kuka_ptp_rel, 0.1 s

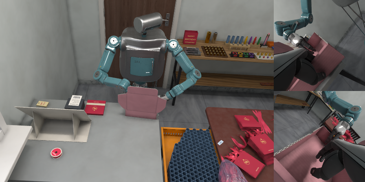R joints 57 21 -50 95 70 -78 -37, 481 -24 821, 3 0 -100, 0 100 0, 31, tips 15 24 124, 21 70 125, 4 70 125. L joints 53 41 -48 97 90 -66 -63, 494 130 811, 15 -15 -98, 10 99 -14, 5, tips 16 -38 123, 21 -57 125, 4 -59 125. Torso joints 234. Base. Camera 1774 -56 2041, -77 1 -64, -2 100 5

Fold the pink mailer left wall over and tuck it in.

R: PTP_REL {A1 2.34, A2 -2.80, A3 -0.09, A4 -2.38, A5 -1.16, A6 0.00, A7 1.80}
R: GRIP(34.8)
L: PTP_REL {A1 -0.72, A2 0.90, A3 -0.49, A4 2.76, A5 -3.64, A6 1.72, A7 0.95}
L: GRIP(0.2)
L: SET_index({index_x -0.1, index_y -0.9, index_z 0.0})
